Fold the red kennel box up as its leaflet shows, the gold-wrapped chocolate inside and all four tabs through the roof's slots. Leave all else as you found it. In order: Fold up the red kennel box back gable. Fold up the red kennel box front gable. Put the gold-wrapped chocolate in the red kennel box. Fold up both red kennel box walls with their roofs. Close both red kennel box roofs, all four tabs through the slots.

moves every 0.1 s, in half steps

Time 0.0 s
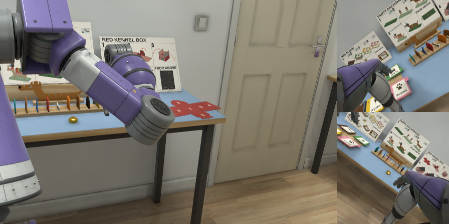C520 R451602537500600500455500589096t515488623i521606624m504606625r487607622e494577453 L348596542500600500545500411096t515512623i521394624m504394625r487393622e293555482

hold
R500502500 L500502500
Re497494497 L500504500e502494494
R500502500e497488492 Le504484491
R500502500e495480492 Le506476485
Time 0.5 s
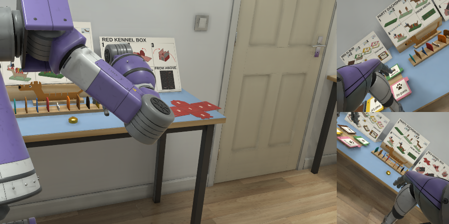C520 R451602537500600500455500589096t515488623i521606624m504606625r487607622e493576453 L348596542500600500545500411096t515512623i521394624m504394625r487393622e293553481

Re494480489 Le508474484
Re493480491 Le509468482
R501500498e495482492 Le509472482
Re496486494 L500500500e508476484
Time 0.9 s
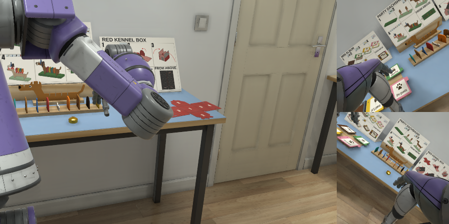C520 R451602537500600500455500589096t515488623i521606624m504606625r487607622e492572451 L348597542500600500545500411096t515512623i521394624m504394625r487393622e295547478

R500498500 L500496500e507482488
hold
hold
hold
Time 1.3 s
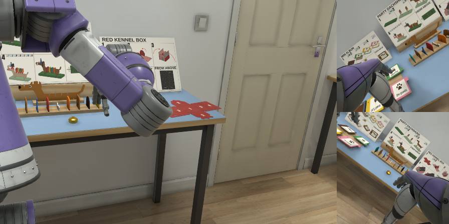C520 R451602537500600500455500589096t515488623i521606624m504606625r487607622e492571450 L348597542500600500545500411096t515512623i521394624m504394625r487393622e296545476

L500498500
hold
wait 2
B500498500
B500496500
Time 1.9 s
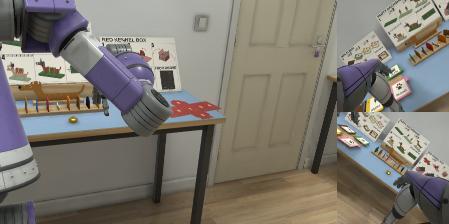C520 R451602537500600500455500589096t515488623i521606624m504606625r487607622e492571450 L348597542500600500545500411096t515512623i521394624m504394625r487393622e296545476

B500494500
B500493501
B500491501
R500500500 B500489501
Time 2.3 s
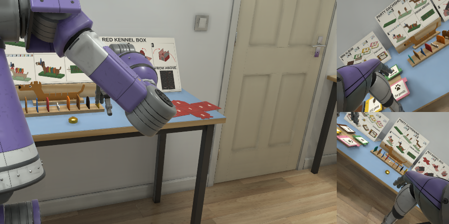C520 R453602539500600500454500589096t515488623i521606624m504606625r487607622e494571452 L350597543500600500546500411096t515512623i521394624m504394625r487393622e299545477

B500487500
B500486501
B500485501
B500483501
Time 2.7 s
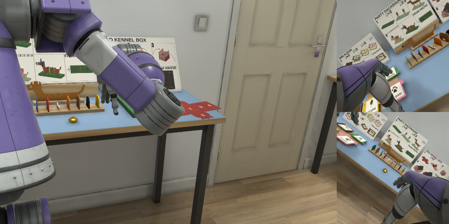C520 R458602541500600500454500589096t515488623i521606624m504606625r487607622e499571455 L355597545500600500546500411096t515512623i521394624m504394625r487393622e304545480

B500481501
B500480501
B500478502
B500477502
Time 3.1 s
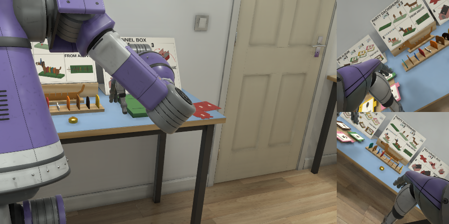C520 R465602545500600500454500589096t515488623i521606624m504606625r487607622e506571459 L362597549500600500546500411096t515512623i521394624m504394625r487393622e311545483

B500475502
B500474501
B500473501
B500472502
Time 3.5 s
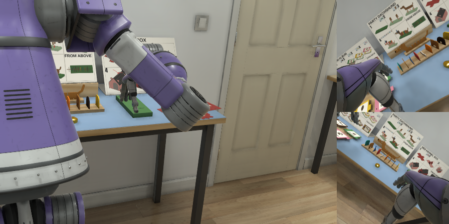C520 R474602550500600500454500589096t515488623i521606624m504606625r487607622e516571464 L371597554500600500546500411096t515512623i521394624m504394625r487393622e320545488

B500470502
B500469502
B500468502
B500466502
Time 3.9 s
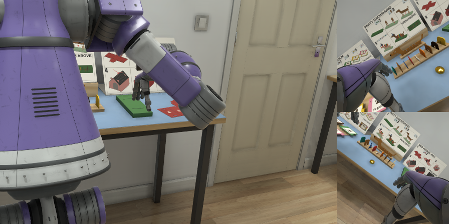C520 R484602557500600500453500588096t515488623i521606624m504606625r487607622e527571470 L381597559500600500547500412096t515512623i521394624m504394625r487393622e331545493

B500465502
B500465502
B500464502
B500463502
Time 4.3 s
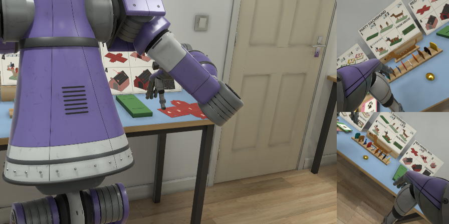C520 R497602564500600500453500588096t515488623i521606624m504606625r487607622e540571478 L394597566500600500547500412096t515512623i521394624m504394625r487393622e344545499

B500461503
B500461503
B500460503
B500460502
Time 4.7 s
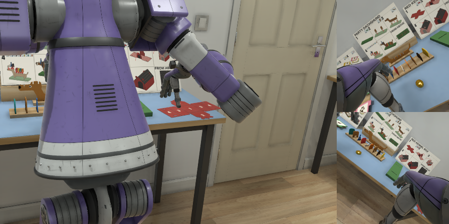C520 R510602572500600500452500588096t515488623i521606624m504606625r487607622e554571486 L407597573500600500548500412096t515512623i521394624m504394625r487393622e357545506

B500459502
B500459502
B500458503
B500457503
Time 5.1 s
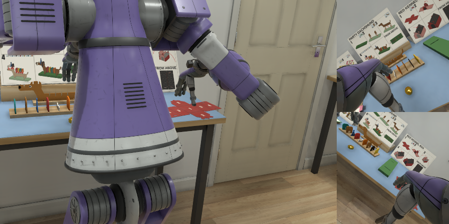C520 R524602581500600500451500587096t515488623i521606624m504606625r487607622e569571495 L421596581500600500549500413096t515512623i521394624m504394625r487393622e372545514

B500457503
B500457503
B500457503
B500457502
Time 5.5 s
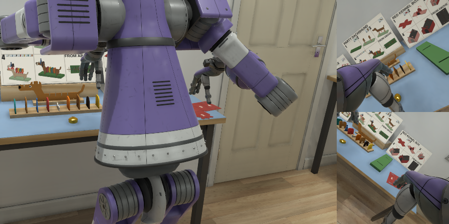C520 R539602590500600500450500587096t515488623i521606624m504606625r487607622e584571505 L436597589500600500550500413096t515512623i521394624m504394625r487393622e387545522

B500457502
B500456503
B500456503
B500457503
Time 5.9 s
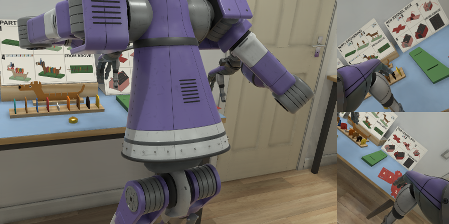C520 R554602599500600500450500587096t515488623i521606624m504606625r487607622e599571515 L451597598500600500550500413096t515512623i521394624m504394625r487393622e403545530

B500457503
B500457503
B500457502
B500458502
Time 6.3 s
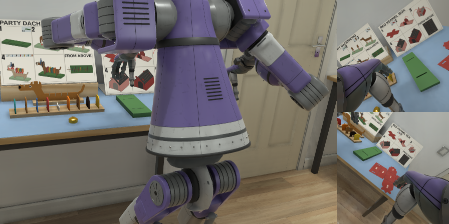C520 R568602608500600500449500586096t515488623i521606624m504606625r487607622e615571524 L465596607500600500551500414096t515512623i521394624m504394625r487393622e418545538

B500458503
B500458503
B500459503
B500460502
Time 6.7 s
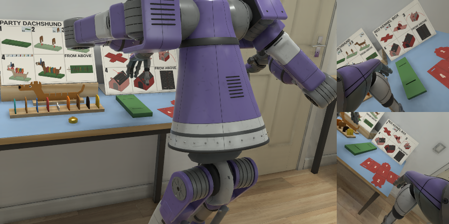C520 R582602618500600500449500586096t515488623i521606624m504606625r487607622e629571534 L479596615500600500552500414096t515512623i521394624m504394625r487393622e432545546

B500462502
B500462502
B500463503
B500463503
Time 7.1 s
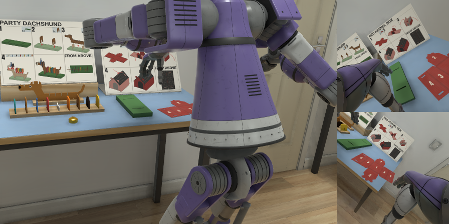C520 R595602626500600500448500585096t515488623i521606624m504606625r487607622e643571543 L492596623500600500552500415096t515512623i521394624m504394625r487393622e446545554

B500464502
B500465502
B500466502
B500468502
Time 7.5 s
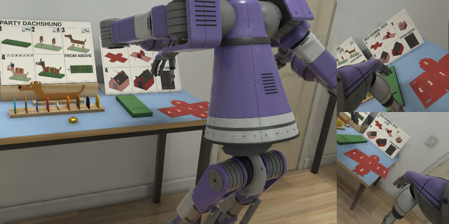C520 R607602634500600500447500585096t515488623i521606624m504606625r487607622e655571551 L504596630500600500553500415096t515512623i521394624m504394625r487393622e458545561

B500469502
B500470502
B500472502
B500473501
